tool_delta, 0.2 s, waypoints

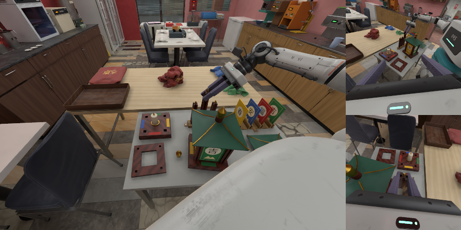R 152 339 465, -69 72 -5, -7 0 100, 23. L -383 171 87, 73 44 52, 66 -29 -69, 128. Base. Head -32 45. Camera 607, 0 71 71, 100 0 0

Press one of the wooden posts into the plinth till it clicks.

R544504529500500500477 L500500500 B500500500 E501500
